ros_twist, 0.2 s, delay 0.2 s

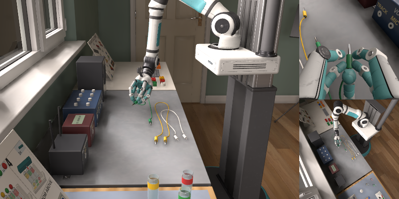R 469 -53 811, 39 65 -65, 23 -75 -62, 24, tips 0 -26 147, 23 -8 147, 9 9 145, 12 -17 93, -12 -4 145. Base. Camera 625 1408 1357, -14 -93 -35, -99 15 1

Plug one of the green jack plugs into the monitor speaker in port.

twist: {linear: {x: 0.035, y: -0.200, z: -0.006}, angular: {x: -0.01, y: -0.02, z: -0.89}}
gripper: {position: 0.009}
thumb: {thumb_x: 0.000, thumb_y: 0.000, thumb_z: 0.000}
index: {index_x: 0.000, index_y: 0.000, index_z: 0.000}
middle: {middle_x: 0.000, middle_y: 0.000, middle_z: 0.000}
ring: {ring_x: 0.000, ring_y: 0.000, ring_z: 0.000}
little: {little_x: 0.000, little_y: 0.000, little_z: 0.000}
cmd_vel: {linear: {x: 0.000, y: 0.000}, angular: {z: 0.00}}
